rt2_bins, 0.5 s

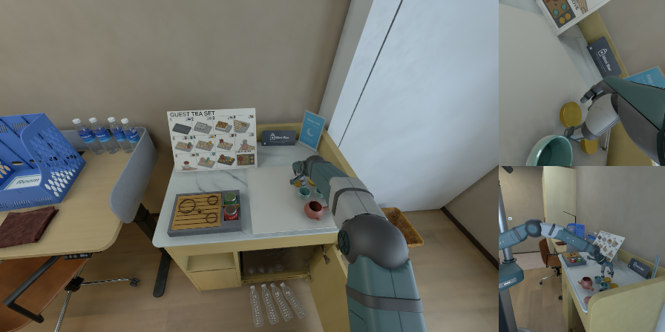R 475 629 35, 21 -7 -98, 30 95 0, 40, tips 15 9 124, 15 84 125, 6 44 74. Base. Head 60 45. Camera -19 244 695, 35 62 -70, 87 -50 0

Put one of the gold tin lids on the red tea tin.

0 128 128 119 128 128 128 177 128 133 128 128 121 128 128 128 128 128 128 128 128 128
